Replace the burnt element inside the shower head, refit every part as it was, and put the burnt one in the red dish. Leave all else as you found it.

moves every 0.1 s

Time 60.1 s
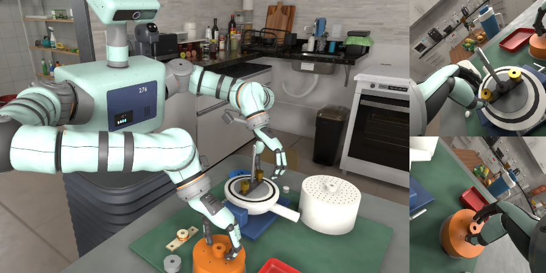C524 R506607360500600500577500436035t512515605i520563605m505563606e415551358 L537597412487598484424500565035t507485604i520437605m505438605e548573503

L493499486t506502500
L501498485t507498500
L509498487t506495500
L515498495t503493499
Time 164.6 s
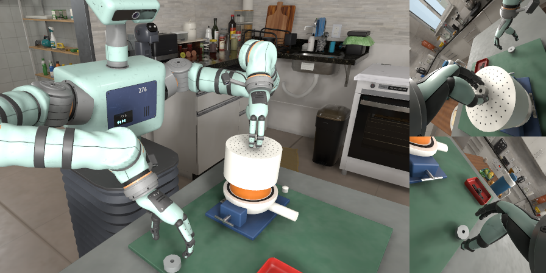C524 R483606361500600500584500446064t513501605i520578606m505578605e391546358 L528572407500600500501500600019t513477604i520446606m505446605e546561494

hold
L499505501
L500512501
L500515502
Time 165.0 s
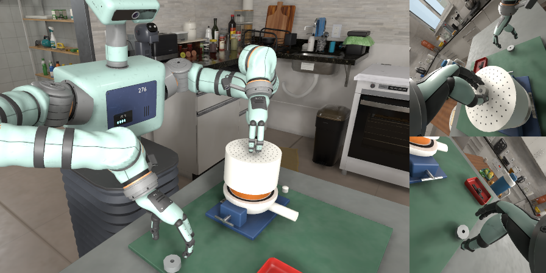C524 R483606361500600500584500446064t513501605i520578606m505578605e391546358 L528576407500600500501500600019t513477604i520446606m505446605e546563494

L500513502
L500507501t502488497i498508498
hold
hold
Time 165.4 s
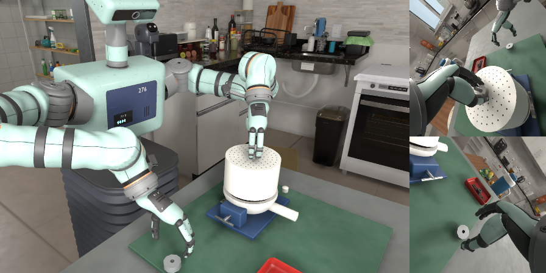C524 R483606361500600500584500446064t513501605i520578606m505578605e391546358 L528579407500600500501500600019t513478604i520446606m505446605e546566495

L499498502
hold
hold
L500503501
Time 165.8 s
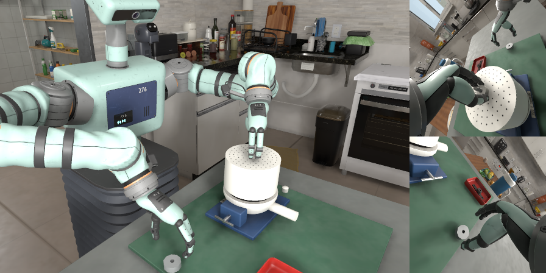C524 R483606361500600500584500446064t513501605i520578606m505578605e391546358 L528580407500600500501500600019t513478604i520446606m505446605e546566495

L500507501e498511499
L499504502
hold
hold
